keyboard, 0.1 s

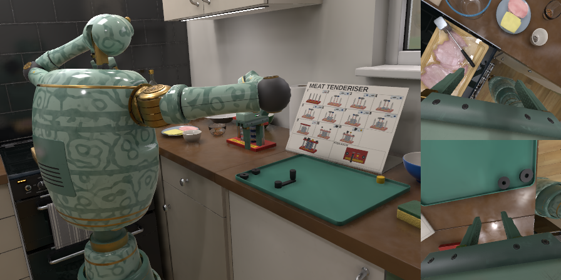R 127 360 1185, 0 100 1, -81 1 -59, 44. L -435 162 1537, 18 96 23, 78 0 -62, 110. Base. Camera 446, -2 27 96, 100 6 0

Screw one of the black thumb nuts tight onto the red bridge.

R> f9 s21
